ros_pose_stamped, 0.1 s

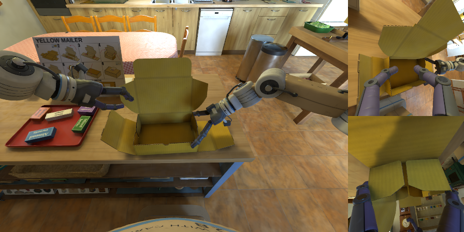R 420 -68 52, -9 73 -67, -99 3 16, 126, tips 0 -82 142, 0 89 138. L 424 164 192, 48 -54 -69, 0 -79 62, 34, tips 0 25 146, 0 -25 146. Base. Head 0 48. Camera 102 1 484, 67 0 -75, 0 -100 0
right_pose: {position: {x: 0.4202, y: -0.0681, z: 0.0517}, orientation: {x: -0.614, y: 0.678, z: 0.329, w: 0.233}}
right_gripper: {position: 0.1261}
right_thumb: {thumb_x: 0.0000, thumb_y: -0.0823, thumb_z: 0.1419}
right_index: {index_x: 0.0000, index_y: 0.0889, index_z: 0.1384}
left_pose: {position: {x: 0.4238, y: 0.1641, z: 0.1921}, orientation: {x: 0.916, y: 0.080, z: 0.232, w: 0.316}}
left_gripper: {position: 0.0340}
left_thumb: {thumb_x: 0.0000, thumb_y: 0.0254, thumb_z: 0.1457}
left_index: {index_x: 0.0000, index_y: -0.0252, index_z: 0.1464}
base: {forward: 0.0000, left: 0.0000, turn_left: 0.000}
head: {pan: 0.000, tilt: 0.839}

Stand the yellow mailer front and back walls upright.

right_pose: {position: {x: 0.4200, y: -0.0678, z: 0.0459}, orientation: {x: -0.617, y: 0.677, z: 0.325, w: 0.237}}
right_thumb: {thumb_x: 0.0000, thumb_y: -0.0486, thumb_z: 0.1528}
right_index: {index_x: 0.0000, index_y: 0.0287, index_z: 0.1525}
left_pose: {position: {x: 0.4194, y: 0.2284, z: 0.1872}, orientation: {x: 0.902, y: 0.073, z: 0.169, w: 0.391}}
left_gripper: {position: 0.0343}
left_thumb: {thumb_x: 0.0000, thumb_y: 0.0257, thumb_z: 0.1462}
left_index: {index_x: 0.0000, index_y: -0.0253, index_z: 0.1470}
base: {forward: 0.0001, left: -0.0001, turn_left: 0.000}
